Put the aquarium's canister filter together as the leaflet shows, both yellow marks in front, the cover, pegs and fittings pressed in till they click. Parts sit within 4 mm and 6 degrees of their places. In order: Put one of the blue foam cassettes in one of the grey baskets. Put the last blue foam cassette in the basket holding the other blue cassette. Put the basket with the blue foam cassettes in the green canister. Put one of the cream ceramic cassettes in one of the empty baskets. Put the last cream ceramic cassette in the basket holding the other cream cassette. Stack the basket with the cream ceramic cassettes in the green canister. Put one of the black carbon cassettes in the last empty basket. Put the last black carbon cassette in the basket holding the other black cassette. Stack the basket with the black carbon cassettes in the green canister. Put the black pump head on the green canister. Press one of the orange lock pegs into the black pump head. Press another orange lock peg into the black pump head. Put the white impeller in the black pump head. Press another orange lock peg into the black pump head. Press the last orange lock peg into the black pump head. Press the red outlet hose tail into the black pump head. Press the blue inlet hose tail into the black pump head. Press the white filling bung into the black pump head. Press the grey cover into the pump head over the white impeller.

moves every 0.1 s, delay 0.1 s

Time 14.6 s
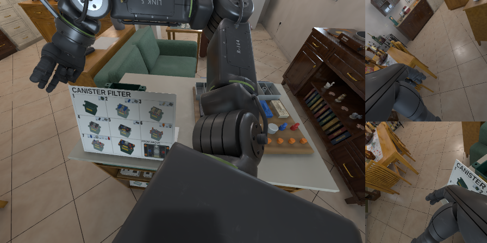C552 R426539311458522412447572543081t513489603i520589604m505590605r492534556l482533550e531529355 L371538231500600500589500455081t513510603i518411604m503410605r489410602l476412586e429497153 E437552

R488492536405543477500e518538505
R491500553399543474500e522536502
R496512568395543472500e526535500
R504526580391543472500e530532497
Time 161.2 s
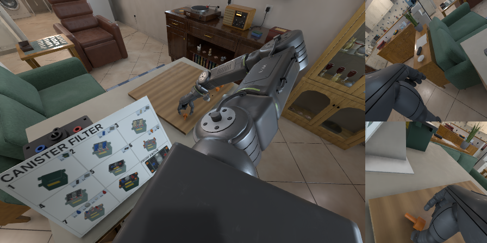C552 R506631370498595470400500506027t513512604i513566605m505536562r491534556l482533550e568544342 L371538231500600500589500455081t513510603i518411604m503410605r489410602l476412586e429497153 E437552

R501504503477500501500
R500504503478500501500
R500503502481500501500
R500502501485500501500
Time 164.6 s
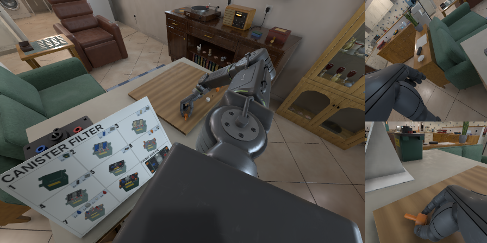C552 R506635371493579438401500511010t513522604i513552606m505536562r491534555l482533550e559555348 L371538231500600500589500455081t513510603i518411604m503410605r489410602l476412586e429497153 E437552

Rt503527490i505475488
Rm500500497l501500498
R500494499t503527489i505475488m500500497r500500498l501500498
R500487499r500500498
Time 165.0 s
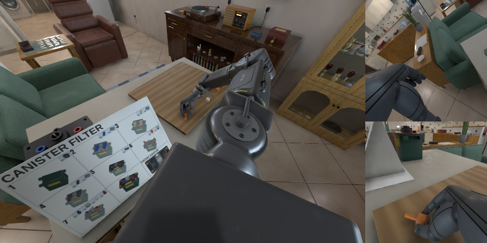C552 R506635371494579438401500511008t513524604i513551605m505537559r492534553l483533547e559555348 L371538231500600500589500455081t513510603i518411604m503410605r489410602l476412586e429497153 E437552

R501477499502501500500t503526490m500500497r500500498l500500498
R503469500504501499500
R507467503509502497500m500500497r500500498l500500498
R511472508514503495500
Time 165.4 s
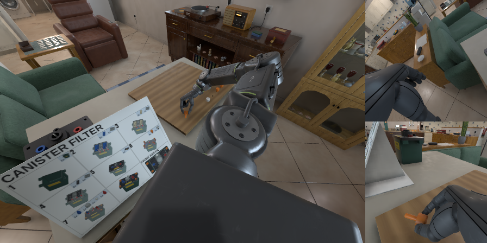C552 R507627372494581442401501512008t513524604i513551605m506537556r492534551l482533545e567555343 L371538231500600500589500455081t513510603i518411604m503410605r489410602l476412586e429497153 E437552

R516480512519504494500
R518488515521505493500m500501498r500501498l500501499
R520493517522505493500
R520496517522505493500e519496481
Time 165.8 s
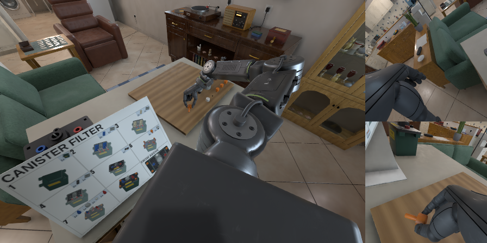C552 R513622378498593463402506518008t513524604i513551605m506538553r492534548l482534544e575553336 L371538231500600500589500455081t513510603i518411604m503410605r489410602l476412586e429497153 E437552

R520496517521505493500
R520497517521505493500
R520497517522505493500
R520497517522505493500
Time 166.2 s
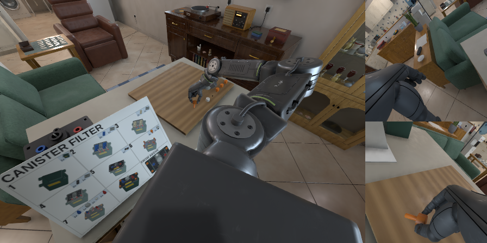C552 R519622385505599487404508526009t513524604i513551605m506538553r492534548l482534544e580551330 L371538231500600500589500455081t513510603i518411604m503410605r489410602l476412586e428497154 E437552

R520497517522505492500
R520497517522505492500
R520498517522505492500
R520498517522505493500
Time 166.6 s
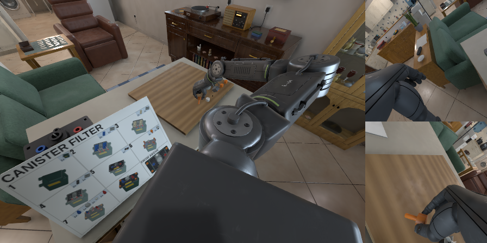C552 R527621392514598512406510534009t513524604i513551605m506538553r492534548l482534544e584547326 L371538231500600500589500455081t513510603i518411604m503410605r489410602l476412586e428497154 E437552

R520498516522505493500
R520498516522505493500e505492492
R520498516522504493500e507502490
R519498517522504493500
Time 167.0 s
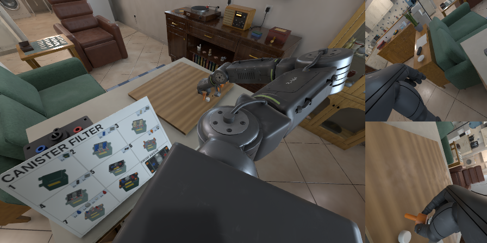C552 R534621399524591535409508542009t513524604i513551605m506538553r492534548l482534544e585544323 L371538231500600500589500455081t513510603i518411604m503410605r489410602l476412586e428497154 E437552

R520498518522504492500
R520499518523505492500
R520499518523505492500
R520500518523505492500
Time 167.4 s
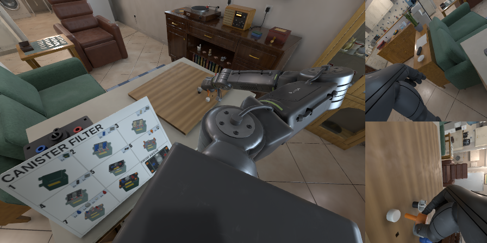C552 R541620406533576555412504548009t513524604i513551605m506538553r492534548l482534544e589555318 L371538231500600500589500455081t513510603i518411604m503410605r489410602l476412586e428497154 E437552

R520505518519505493500
R519512518514504495500
R516519515509502497500
R510521509
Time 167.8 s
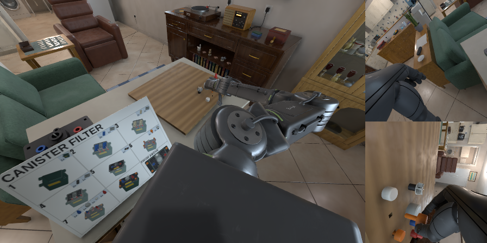C552 R547623413541563566415500552009t513524604i513551605m506538553r492534548l482534544e588569314 L371538231500600500589500455081t513510603i518411604m503410605r489410602l476412586e428497154 E437552

R505517504
R502510500
hold
hold
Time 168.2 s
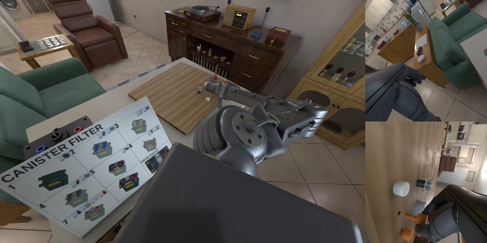C552 R548628414541561567415500552009t513524604i513551605m506538553r492534548l482534544e587573313 L371538231500600500589500455081t513510603i518411604m503410605r489410602l476412586e428497154 E437552

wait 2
R500501499499500501500
R500502499498500502500
R501503498497500502500
R501504498497500502500
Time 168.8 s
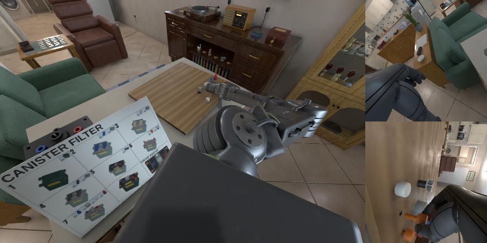C552 R548628414540563566415499552009t513524604i513551605m506538553r492534548l482534544e587573314 L371538231500600500589500455081t513510603i518411604m503410605r489410602l476412586e428497154 E437552

R500505499498500502500
R500506499
R500506499
R500506499
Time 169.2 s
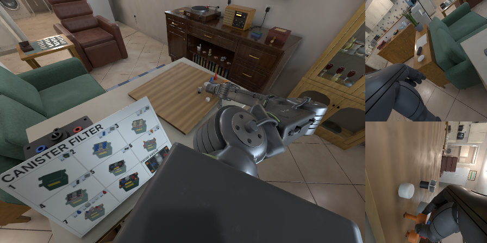C552 R548630414539565565415499552009t513524604i513551605m506538553r492534548l482534544e586573315 L371538231500600500589500455081t513510603i518411604m503410605r489410602l476412586e428497154 E437552

R500499499
R501498499
hold
hold
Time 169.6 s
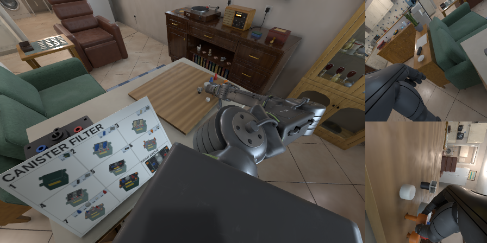C552 R548630414539565565415499552009t512524604i513551605m506538553r492534548l482534544e587573315 L371538231500600500589500455081t513510603i518411604m503410605r489410602l476412586e429497154 E437552

hold
hold
hold
hold
